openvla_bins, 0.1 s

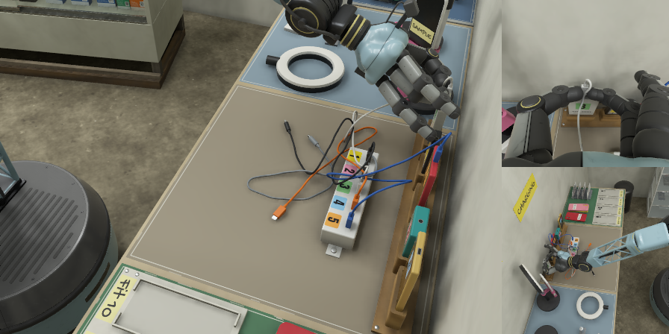R 346 -137 900, 84 54 1, -40 63 -67, 4, tips 0 -16 160, 30 94 176, 0 12 162, -30 94 176. Camera 721, -1 -68 -73

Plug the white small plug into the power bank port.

128 128 129 128 128 128 0 128 130 127 128 128 128 128 126 126 128 128 128
